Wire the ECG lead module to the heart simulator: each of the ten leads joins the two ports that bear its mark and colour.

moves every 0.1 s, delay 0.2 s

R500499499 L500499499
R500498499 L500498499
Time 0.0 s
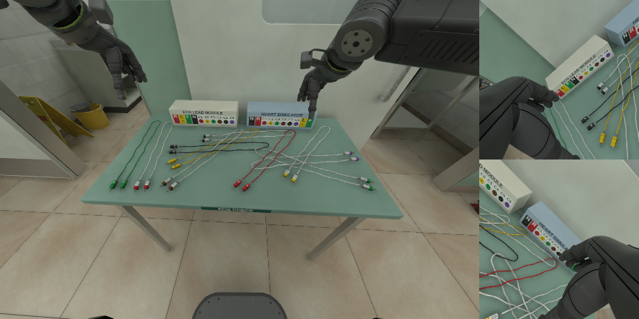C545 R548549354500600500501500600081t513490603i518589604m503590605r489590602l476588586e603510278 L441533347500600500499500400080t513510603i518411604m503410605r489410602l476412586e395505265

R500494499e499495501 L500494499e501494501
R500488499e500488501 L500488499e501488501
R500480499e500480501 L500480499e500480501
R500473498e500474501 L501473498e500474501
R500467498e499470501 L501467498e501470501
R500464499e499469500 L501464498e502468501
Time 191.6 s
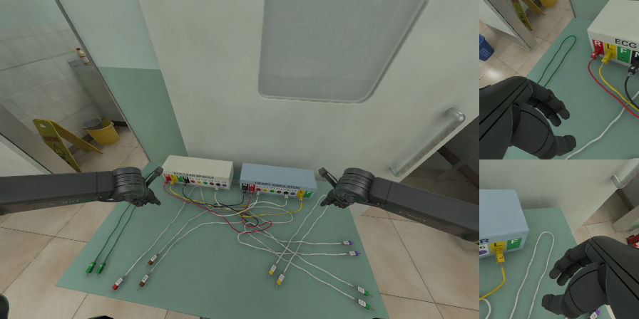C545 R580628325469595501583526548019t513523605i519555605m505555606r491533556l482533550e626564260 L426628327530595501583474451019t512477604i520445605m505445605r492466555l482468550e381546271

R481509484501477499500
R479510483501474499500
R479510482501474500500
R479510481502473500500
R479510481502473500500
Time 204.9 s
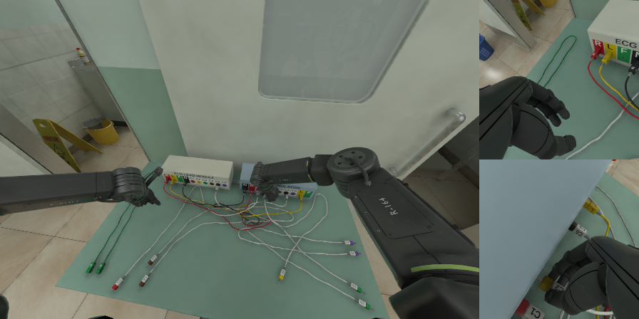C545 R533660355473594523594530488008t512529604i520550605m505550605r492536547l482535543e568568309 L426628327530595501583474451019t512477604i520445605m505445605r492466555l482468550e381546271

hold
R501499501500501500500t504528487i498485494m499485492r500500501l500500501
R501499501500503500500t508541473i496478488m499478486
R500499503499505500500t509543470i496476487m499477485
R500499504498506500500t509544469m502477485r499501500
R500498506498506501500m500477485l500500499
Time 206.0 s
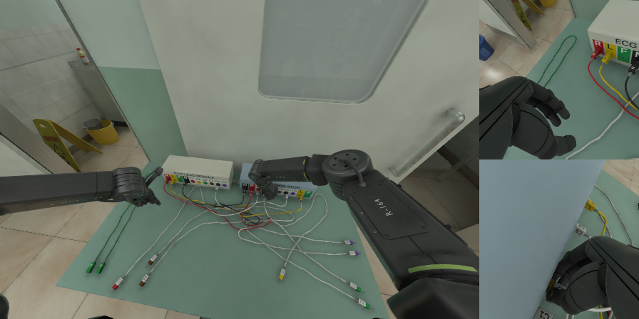C545 R533660357475594522593530478006t510530604i519549605m504549605r491536547l481535543e565570310 L426628328530595501583474451019t512477604i520445605m505445605r492466555l482468550e381546272

hold
Rt511543468
hold
R501499507
hold
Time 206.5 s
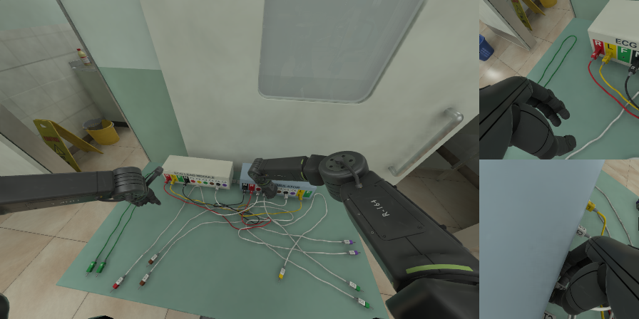C545 R533661359475594521592530476006t509531603i519549605m504550605r491536547l481535543e564571310 L426628328530595501583474451019t512477604i520445605m505445605r492466555l482468550e381546273

hold
hold
R500498502t509535479i498482491m500481489
R500499500t503513495i499494498m500493497
R500499499501498500500t500499500i500501500m501500500
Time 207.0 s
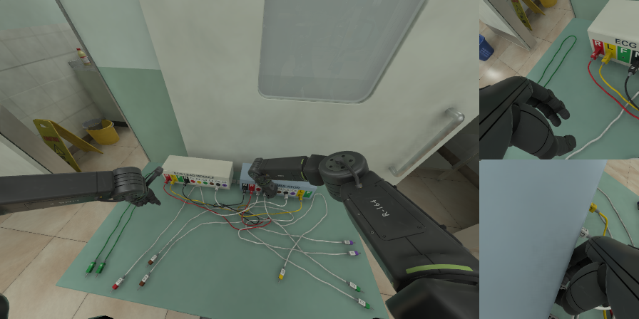C545 R534661359475594522592530476006t508532603i519549605m504551605r491536547l481535543e564570310 L426628328530595501583474451019t512477604i520445605m505445605r492466555l482468550e381546272

R500499497502496500500m501501500
R501499497502494500500t500498500i500501500m500501500
R501499496502494500500t500498500i500501500m500501500
R502496496502495500500t501494500i500504500m500503499r500499501l500500501
R502492493502496500500t503494500i501505499m500504499
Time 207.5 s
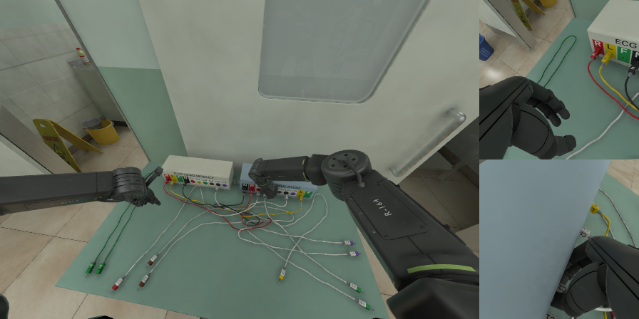C545 R534661358474594522593530480012t508529603i518553605m504554606r491536547l481535543e565570309 L426628327530595501583474451019t512477604i520445605m505445605r492466555l482468550e381546271

R502483485502496500500t504495501i501504500m500502500r500498505l501498504
R500475474502496500500t503498501i501501500m501500500r500499503l501498505
R497469461i501498501r500499506
R493468452500498500500
R492473455m500499500r500500504l500500501e512476500
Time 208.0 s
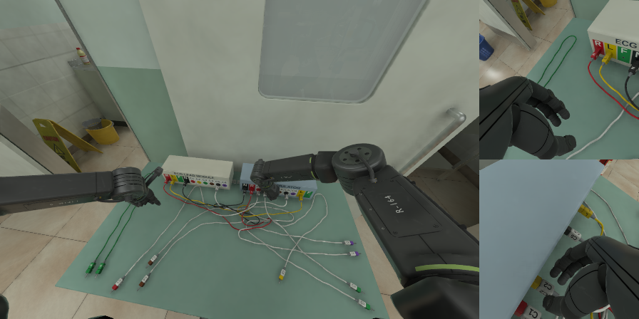C545 R534655353473593523594530486021t512523604i520557605m505556605r492534551l482533547e570565309 L426628327530595501583474451019t512477604i520445605m505445605r492466555l482468550e381546271

R493480465t501500500l500500501e504478501
R496488478l500500501
Rl500500501
hold
Rl501500501
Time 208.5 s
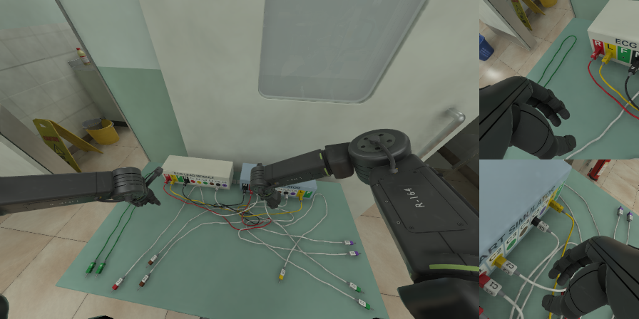C545 R531647340473593523594530488019t512523604i520555606m505555605r492534555l482533549e575556309 L426628327530595501583474451019t512477604i520445605m505445605r492466555l482468550e381546271

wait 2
R505498498501500501500 L501499498500498500500
R511496496502501501500 L501500497500496499500e500505500
R523492493503502502500 L501501494500491499500e499509499
R535487489504504504500 L501503491499487498500e499510499
R549482486505506505500 L500504488499481498500e500507501
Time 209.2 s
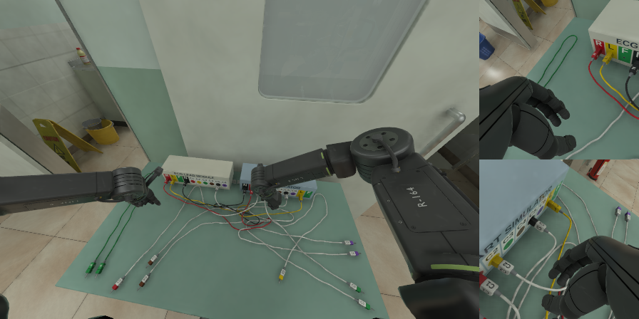C545 R532646339473593523594531488019t513523604i520555606m505555605r492534555l482533550e576554309 L426628327530595501584474452019t512477604i520445605m505445605r492466555l482468550e381546271

R559479483507508507500 L500505486499478497500e501505502
R565477481507508507500 L500506485499475497500e502503504
R567476480508508507500 L500506485499474496500
R567476479508508507500e570491441 L500506485498473497500
R566476479508509506500e568498432 L500506485498474497500
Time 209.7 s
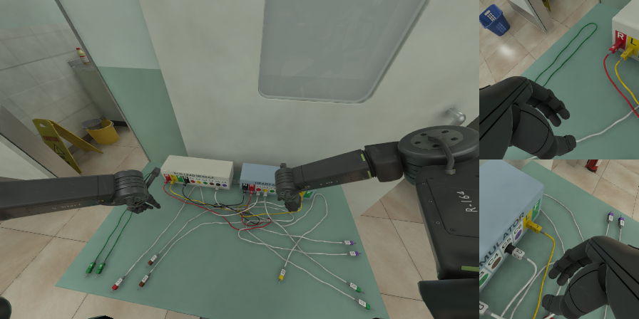C545 R549640334469589532591538483019t513523604i520555606m505555605r492534555l482533550e595548300 L426630323533594507592470473019t512477604i520445605m505445605r492466555l482468550e381549270

R561478481508508506500e559506430 L500506486498474498500e504499506
R553480484507507504500e548510433 L500506485498474498500
R540485488506505503500e534510446 L500506485497474498500
R528490491504504502500 L499506486497474498500
R516494495 L499506486497474498500
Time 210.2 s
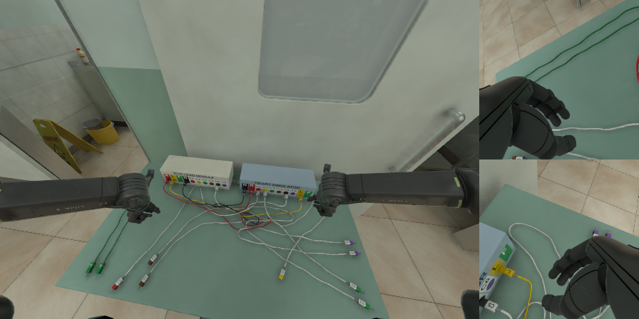C545 R573631328465582545585548478019t513523604i520555606m505555605r492534555l482533550e620547276 L425632319532593517594466507019t512477604i520445605m505445605r492466555l482468550e381550272

L499507486497474498500
L500506486497474498500
L500506486497474498500
L500506486497474498500
L500506486496474498500
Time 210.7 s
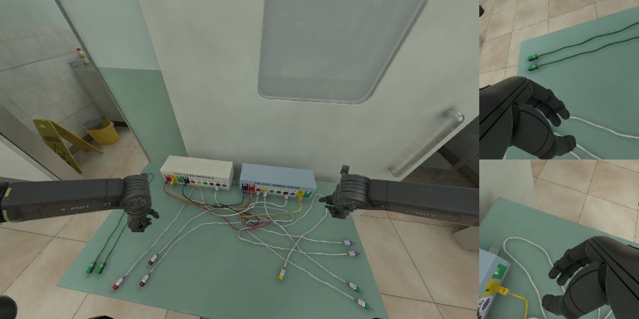C545 R580629326465580549584550477019t513523604i520555606m505555605r492534555l482533550e625550266 L425636314528593524585465540019t512477604i520445605m505445605r492466555l482468550e382551273

L500506486496474499500
L500505486496474499500
L500505486496474499500
L500505487495474499500
L500506487495474499500
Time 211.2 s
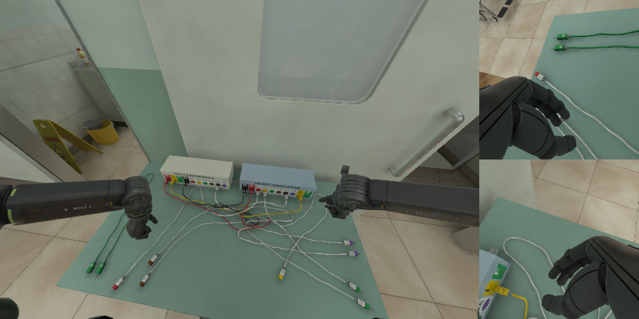C545 R580629326465580549584550477019t513523604i520555606m505555605r492534555l482533550e625550266 L425638309520594528565466568019t512477604i520445605m505445605r492466555l482468550e382553273

L500506487495475500500
L500506487495475500500
L500505487495475500500
L500505487495474499500e499501498
L500505487495474499500
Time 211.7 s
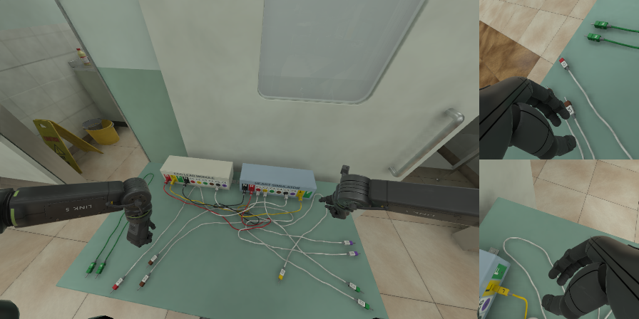C545 R580629326465580549584550477019t513523604i520555606m505555605r492534555l482533550e625550266 L424641304510596527535471589019t512477604i520445605m505445605r492466555l482468550e381555272

L500506487495474500500
L500506487494474500500
L500506488494474500500
L500505488494475500500
L500505488494475500500
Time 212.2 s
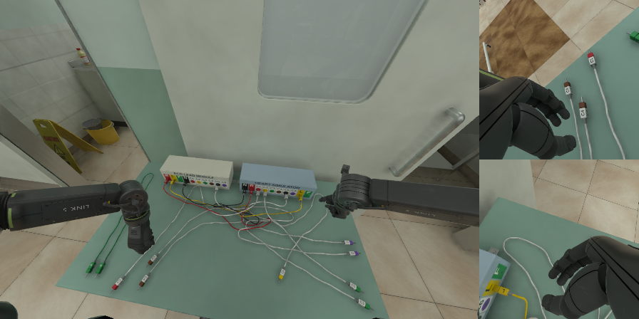C545 R580628326465580549584550477019t513523604i520555606m505555605r492534555l482533550e625549266 L424642299503597523505477597019t512477604i520445605m505445605r492466555l482468550e381555271

L500506488494474500500
L500506488494474500500
L500506488494474500500
L500505488494474501500
L499505488493474501500
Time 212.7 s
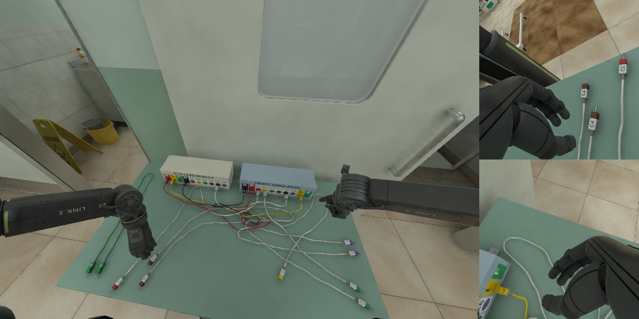C545 R580628326465580549584550477019t513523604i520555606m505555605r492534555l482533550e625549266 L424645295496599515472485595019t512477604i520445605m505445605r492466555l482468550e379557268

L500505488493475501500
L500506488493475500500
L499506489494475500500
L499506489493475500500
L499505488493475500500
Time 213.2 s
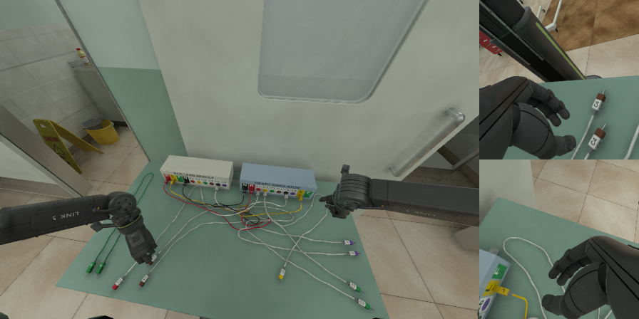C545 R580628326465580549584550477019t513523604i520555606m505555605r492534555l482533550e625549266 L424647290492600504441492581019t512477604i520445605m505445605r492466555l482468550e378558264

L499506488493475501500
L499509488493476501500
L498513488494479501500
L498517488495483500500
L497520489497488500500
